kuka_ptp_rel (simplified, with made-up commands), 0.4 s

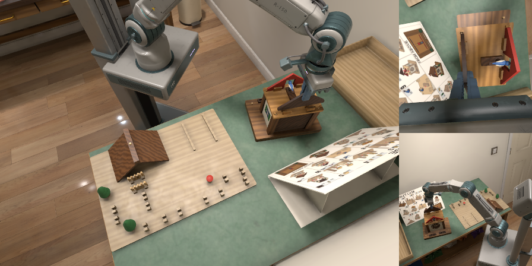R joints 13 37 6 74 -3 66 -38, 663 -87 232, 5 2 -100, -52 85 -1, 6. Torso joints 555. Base. Camera 583 -628 841, -24 43 -87, 92 39 -6

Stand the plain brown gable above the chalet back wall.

PTP_REL {A1 -0.24, A2 0.75, A3 -0.22, A4 1.69, A5 -0.36, A6 -2.15, A7 0.27}
GRIP(0.0)
